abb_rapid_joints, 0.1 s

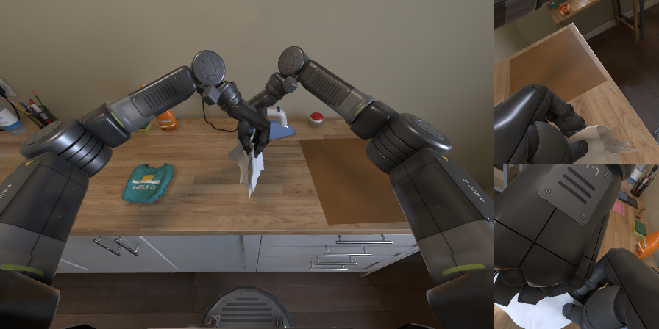R joints 84 16 -71 58 109 -83 -39, 524 -18 1112, -23 0 -97, 9 100 -2, 0, tips 16 36 125, 17 52 126, 4 49 125, -12 47 122, -28 49 109. L joints 84 22 -71 83 110 -78 -24, 432 -19 1133, -23 0 -97, -3 100 1, 0, tips 13 -36 124, 23 -51 125, 4 -51 126, -12 -48 122, -28 -49 109. Torso joints 390. Base. Head 0 48. Camera 73 0 1480, 67 0 -74, 0 -100 0
T_ROB_R: MoveAbsJ [84.2,16.3,-70.7,58.2,108.9,-83.4,-39.2], vmax, fine, tool0;
T_ROB_R: g_MoveTo 0.0;
T_ROB_R: Set_thumb [16.5,36.2,124.8];
T_ROB_R: Set_index [17.0,51.7,125.8];
T_ROB_R: Set_middle [4.4,48.8,125.1];
T_ROB_R: Set_ring [-12.4,47.3,121.5];
T_ROB_R: Set_little [-27.6,49.2,109.1];
T_ROB_L: MoveAbsJ [83.7,21.9,-71.3,83.3,109.7,-77.9,-23.8], vmax, fine, tool0;
T_ROB_L: g_MoveTo 0.0;
T_ROB_L: Set_thumb [12.7,-36.3,123.9];
T_ROB_L: Set_index [22.9,-51.1,125.2];
T_ROB_L: Set_middle [4.2,-51.1,125.9];
T_ROB_L: Set_ring [-12.5,-48.2,122.0];
T_ROB_L: Set_little [-27.6,-49.0,109.4];
Set_torso [389.6];
Set_base [0.0,0.0,0.0];
Set_head [-0.1,47.9];

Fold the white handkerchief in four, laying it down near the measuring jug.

T_ROB_R: MoveAbsJ [83.0,14.5,-70.4,54.0,111.7,-87.5,-38.3], vmax, fine, tool0;
T_ROB_R: Set_thumb [17.4,60.7,115.0];
T_ROB_R: Set_index [19.1,36.5,119.7];
T_ROB_R: Set_middle [4.6,43.9,122.0];
T_ROB_R: Set_ring [-12.4,47.6,121.7];
T_ROB_R: Set_little [-27.5,49.9,109.1];
T_ROB_L: MoveAbsJ [83.4,20.5,-71.3,79.5,114.6,-81.1,-23.0], vmax, fine, tool0;
T_ROB_L: Set_thumb [17.3,-57.1,115.6];
T_ROB_L: Set_index [20.4,-39.7,120.3];
T_ROB_L: Set_middle [4.7,-43.1,121.9];
T_ROB_L: Set_ring [-11.7,-44.8,120.4];
T_ROB_L: Set_little [-27.5,-49.8,109.3];
Set_head [-0.3,47.8];
